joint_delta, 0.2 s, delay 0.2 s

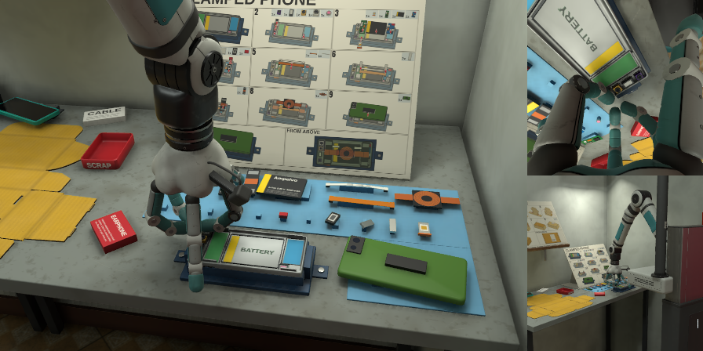R joints -3 31 118 8 31 -107, 511 44 32, -1 7 -100, -24 97 7, 15, tips 0 -15 131, 109 -36 133, 10 13 133, -9 13 133, -112 -36 130. Torso joints 689. Base. Camera 81 -281 485, 74 37 -57, 42 -91 -4

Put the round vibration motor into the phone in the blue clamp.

R471482495437515583501t500499501i504499496m499500500r501500500l499500499
